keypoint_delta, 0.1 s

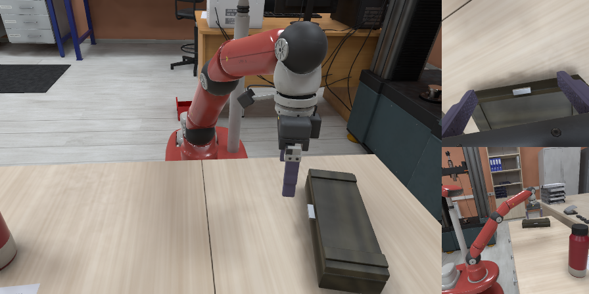R 137 345 462, 4 100 -9, 14 8 99, 110. Camera 480, 2 54 84, 100 -4 0

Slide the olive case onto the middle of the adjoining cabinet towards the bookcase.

R500499500501499499501499500
